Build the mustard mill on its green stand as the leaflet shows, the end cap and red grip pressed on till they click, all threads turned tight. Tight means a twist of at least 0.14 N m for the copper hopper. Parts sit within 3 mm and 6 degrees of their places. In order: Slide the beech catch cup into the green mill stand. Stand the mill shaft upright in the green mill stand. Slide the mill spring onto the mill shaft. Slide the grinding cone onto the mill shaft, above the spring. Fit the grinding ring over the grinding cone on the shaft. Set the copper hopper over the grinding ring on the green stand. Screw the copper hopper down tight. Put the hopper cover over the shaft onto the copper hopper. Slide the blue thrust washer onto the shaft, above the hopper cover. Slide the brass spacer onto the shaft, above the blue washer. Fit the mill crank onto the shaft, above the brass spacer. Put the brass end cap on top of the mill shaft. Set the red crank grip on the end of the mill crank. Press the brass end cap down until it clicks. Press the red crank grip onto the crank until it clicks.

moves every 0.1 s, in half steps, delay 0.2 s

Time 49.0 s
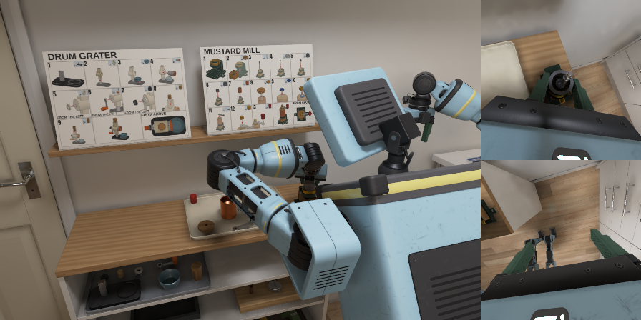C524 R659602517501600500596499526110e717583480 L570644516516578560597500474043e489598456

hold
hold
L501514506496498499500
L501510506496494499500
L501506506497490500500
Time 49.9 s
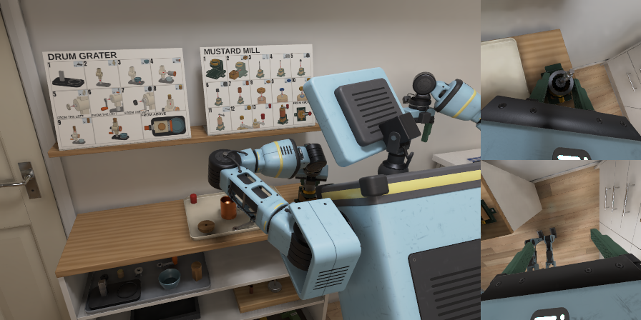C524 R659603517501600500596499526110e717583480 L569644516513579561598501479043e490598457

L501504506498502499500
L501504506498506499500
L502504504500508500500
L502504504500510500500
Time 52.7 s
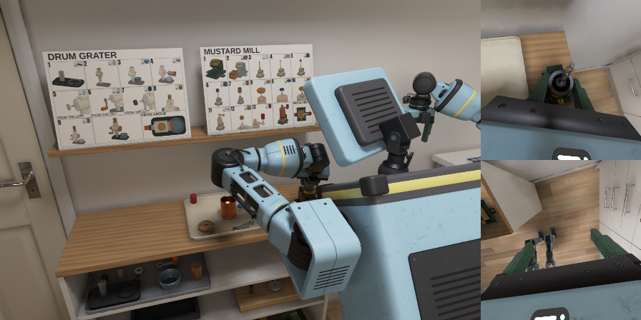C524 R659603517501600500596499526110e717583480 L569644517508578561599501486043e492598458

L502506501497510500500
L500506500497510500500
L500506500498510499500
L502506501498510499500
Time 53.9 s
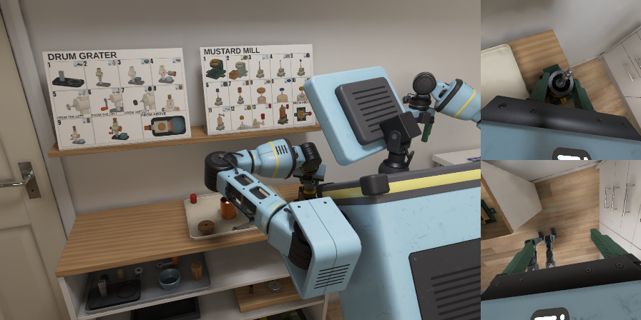C524 R659603517501600500596499526110e717582480 L570644516521579558594501465043e487599454

L500506503498506499500
hold
hold
L499490502500498500500
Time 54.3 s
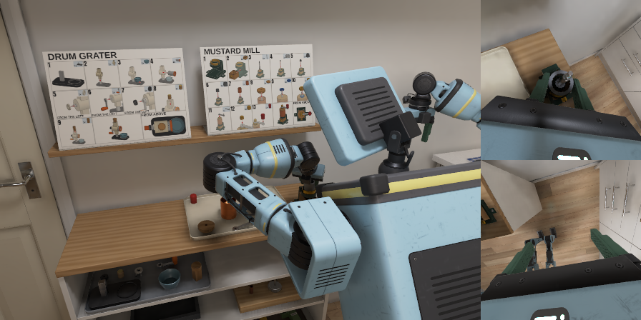C524 R659603517501600500596499526110e717582480 L570644516524579557592500460043e486599454

L499472502500494500500
L502456501500494500500
L501450498500494500500
L500450500500492500500
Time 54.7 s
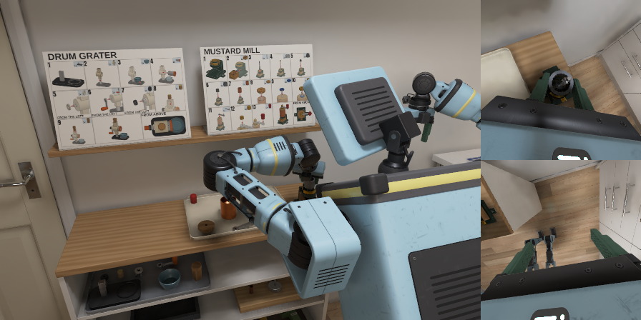C524 R659603517501600500596499526110e717582480 L570640517523579557593500463043e486598454

L500450500500492500500
L500450500500494500500
L500452500500494500500e511470496
L500452500501492498500e509466492
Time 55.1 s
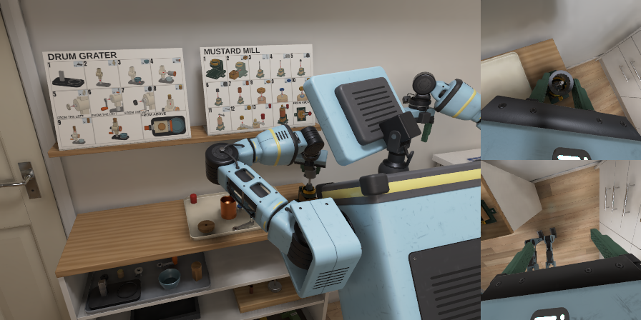C524 R659603517501600500596499526110e717582480 L570629517520579558595500468043e488592453

L500452497501492498500e509472494
L504460485e506478495
L508476473500498500500
L510486464
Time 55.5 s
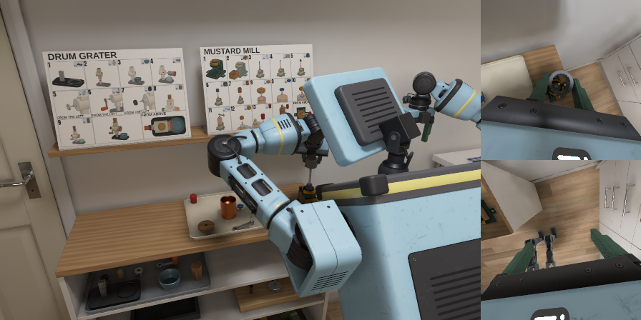C524 R659602517501600500596499526110e717583480 L570618516517579559596500473043e490586452

L509492462
L505496476
hold
L500500500
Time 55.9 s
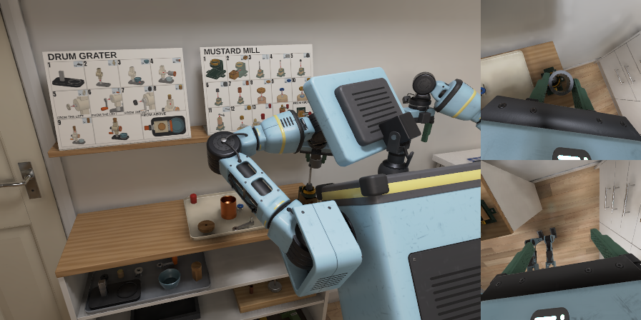C524 R659603517501600500596499526110e717583480 L572616509517579559596500473043e490583451

hold
hold
hold
L495502519
L490504536
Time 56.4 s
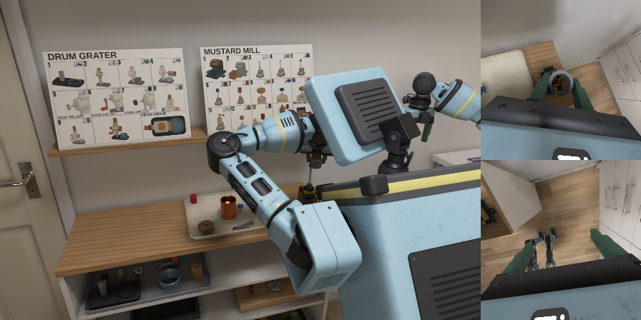C524 R659603517501600500596499526110e717583480 L572616508517579559596500473043e490583451

L491510538
L491518531500498503500
L494528518
L498540506e495516504
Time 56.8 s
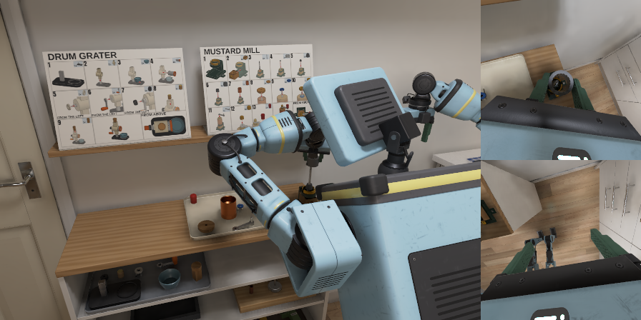C524 R659603517501600500596499526110e717583480 L570618515516579559596500473043e490585452

L500556500501500498500e492524504
L500566500e491530506
L500570500e494532508
L500568500e497530508
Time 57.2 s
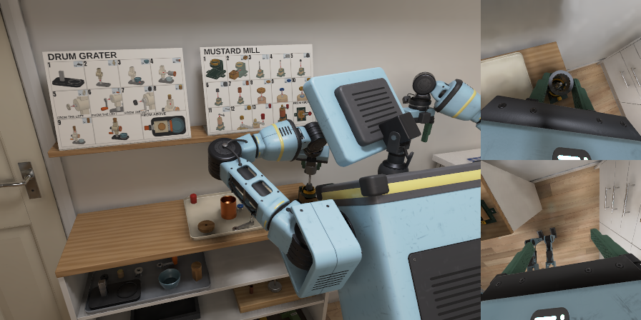C524 R659603517501600500596499526110e717583480 L570628517516579560597501474043e490589454

L500556500e495530506
L501540498e498524506
L500528500e499516504
L500526500e500510503
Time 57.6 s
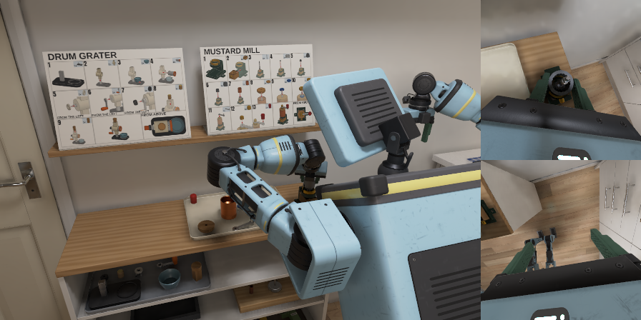C524 R659603517501600500596499526110e717583480 L570642517516579560597500474043e489596455

L500520500e499508502
hold
hold
hold
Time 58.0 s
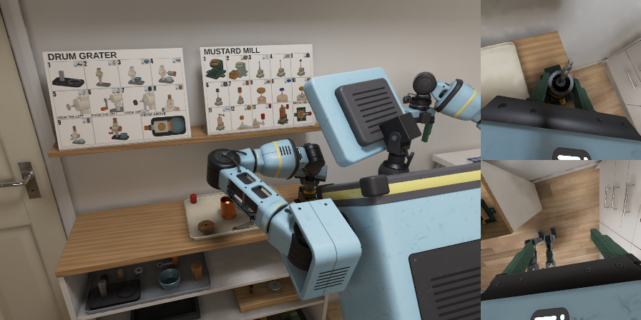C524 R659602517501600500596499526110e717583480 L569644517515577561597501474043e489597456

L499516502496496499500
L499512502496492499500
L499508502496490499500
L500506503496492499500
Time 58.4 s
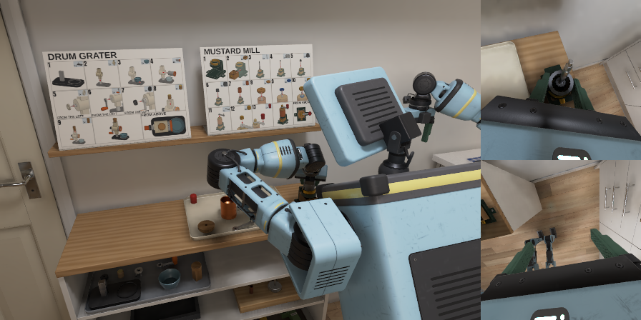C524 R659603517501600500596499526110e717583480 L569644517515577562597501475043e489597456

L500504503
L499504502497498500500
hold
hold
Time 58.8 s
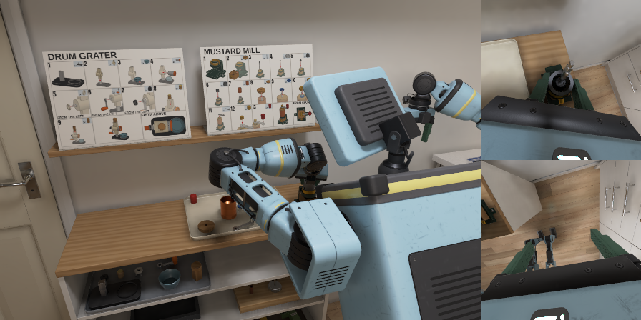C524 R659603517501600500596499526110e717583480 L569644517512579561598501480043e490597457

L500504500500502500500
L502504501500506500500
L502504501497510500500
L502504501497510500500
L500504500500510500500
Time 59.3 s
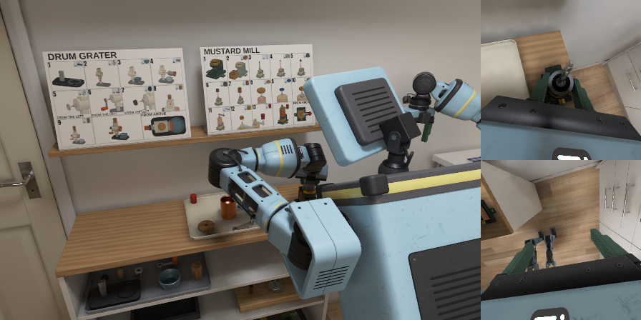C524 R659603517501600500596499526110e717583480 L569644517514578561597501477043e490597456

L500504500500510500500
L502504501498510499500
L502504501498508499500
hold
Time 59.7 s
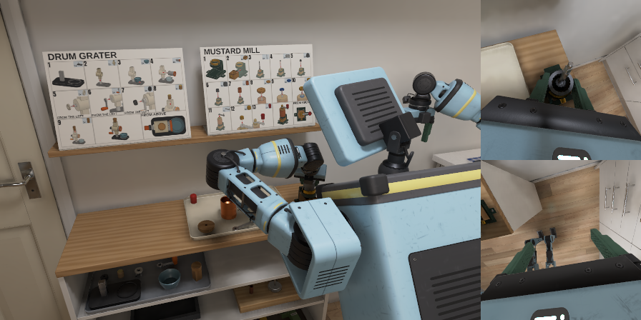C524 R659603517501600500596499526110e717583480 L569644517518578559595501470043e488598455

L500506500499502502500
hold
hold
L500506500497496500500
L500506500497492500500
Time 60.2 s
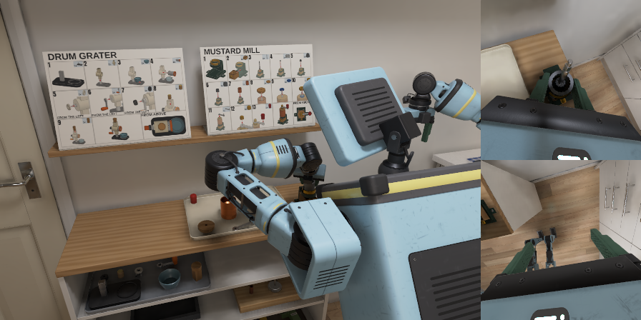C524 R659603517501600500596499526110e717583480 L570643517520578559594500467043e487598455

L499506502499492502500
L499506502499492502500
L497506500499490502500
L499504502499490502500
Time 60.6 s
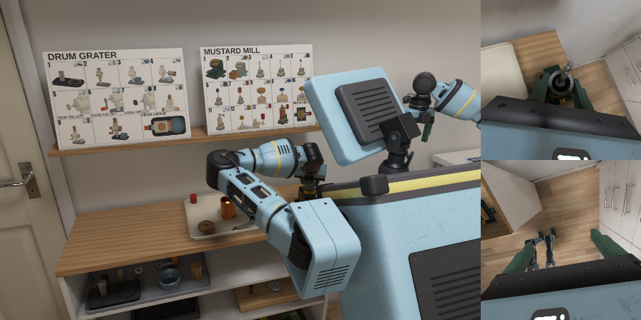C524 R659603517501600500596499526110e717583480 L570644517517578560596500472043e488598455

L499504502498490499500
L499504502498490499500
L499504502499490502500
L499504502499490502500
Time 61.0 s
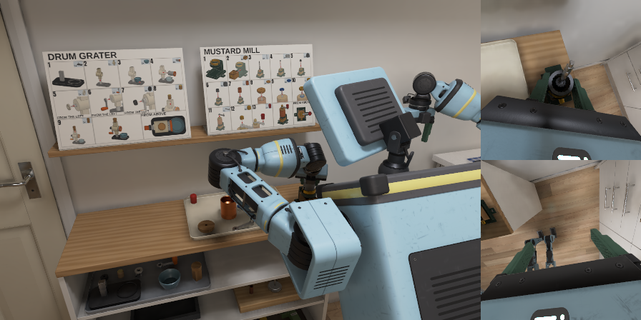C524 R659603517501600500596499526110e717583480 L569644517513578561598500479043e490597456

L499504502500490500500
L499504502500492500500
hold
hold
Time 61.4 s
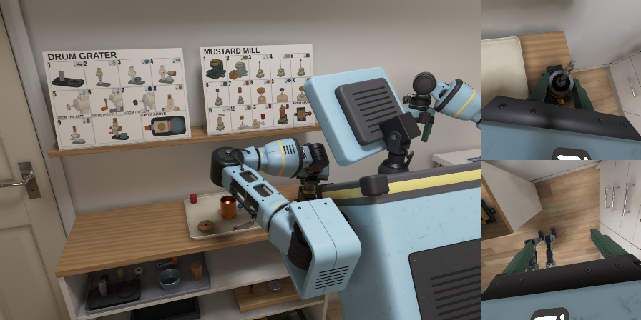C524 R659603517501600500596499526110e717583480 L569644517508578562599500486043e491597458

L499504502497502500500
L500504503497506500500
L502504501500508500500
L500504500500510500500
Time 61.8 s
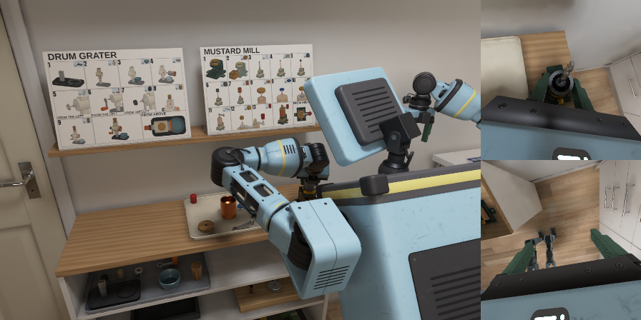C524 R659603517501600500596499526110e717583480 L569644517509579561599500485043e492597458

L500504500499510502500
L502504501497510500500
L502504501498510499500
L500504500500510500500
